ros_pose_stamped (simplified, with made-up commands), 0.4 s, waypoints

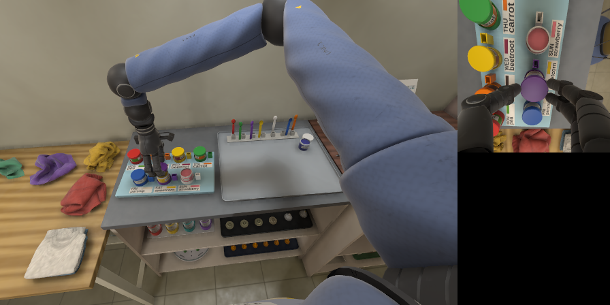R 701 109 112, -1 0 -100, -98 21 1, 48, tips 0 -36 176, 15 34 178, -15 35 178. Base. Head -15 46. Camera 136 -23 720, 67 -18 -72, -26 -97 0
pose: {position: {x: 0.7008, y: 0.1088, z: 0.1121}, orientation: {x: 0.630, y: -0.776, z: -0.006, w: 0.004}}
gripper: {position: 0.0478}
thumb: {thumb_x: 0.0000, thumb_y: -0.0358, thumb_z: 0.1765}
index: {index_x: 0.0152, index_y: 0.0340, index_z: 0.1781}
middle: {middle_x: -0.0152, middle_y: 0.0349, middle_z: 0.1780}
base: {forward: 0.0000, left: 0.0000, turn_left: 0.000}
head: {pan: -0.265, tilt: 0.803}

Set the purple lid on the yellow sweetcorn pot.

pose: {position: {x: 0.7001, y: 0.1099, z: 0.1096}, orientation: {x: 0.630, y: -0.776, z: -0.006, w: 0.002}}
gripper: {position: 0.0329}
thumb: {thumb_x: 0.0000, thumb_y: -0.0314, thumb_z: 0.1755}
index: {index_x: 0.0152, index_y: 0.0302, index_z: 0.1773}
middle: {middle_x: -0.0152, middle_y: 0.0319, middle_z: 0.1776}
